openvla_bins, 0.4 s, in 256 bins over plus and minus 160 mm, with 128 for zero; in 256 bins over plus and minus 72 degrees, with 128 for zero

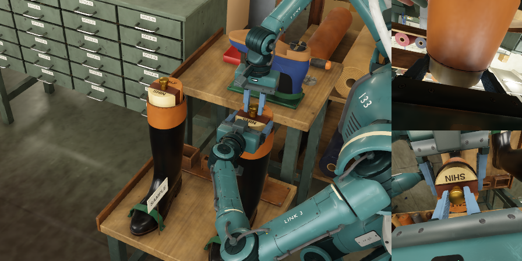R 160 -61 1402, -1 78 62, -93 -24 28, 29. L 159 -28 1428, 46 -48 75, -89 -29 36, 93. Base. Camera 1801, 1 -78 -62

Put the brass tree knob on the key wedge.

128 128 128 128 128 128 101 128 128 128 128 128 128 194 128 128 128
